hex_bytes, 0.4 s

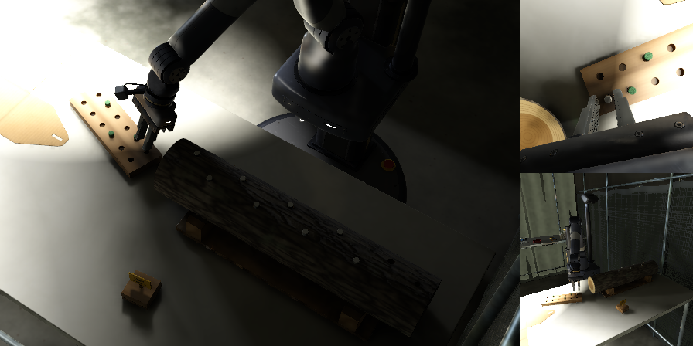R -197 1453 1108, -29 94 -19, -54 1 84, 24. Base. Camera 1519, 4 82 58, 100 -5 0

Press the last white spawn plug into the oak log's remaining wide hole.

7F87ED808800800800C82800800800
